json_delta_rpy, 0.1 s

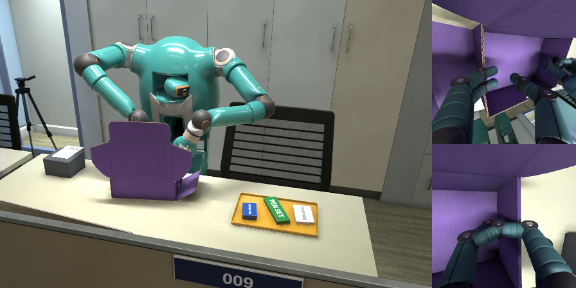R 549 -96 51, 35 -25 -90, 10 -95 30, 0, tips 0 -5 140, 12 -22 93, -12 19 146. L 517 97 85, 9 -48 -87, 6 -87 49, 20, tips 0 19 146, 12 -19 147, -12 -18 147. Base. Camera 1747 441 762, -90 -13 -41, -15 99 2

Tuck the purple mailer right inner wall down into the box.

{"right": {"position": {"x": 0.3, "y": -1.3, "z": -0.5}, "rotation": {"roll": 1.9, "pitch": 0.1, "yaw": 0.0}}, "left": {"grip": 0.21}}
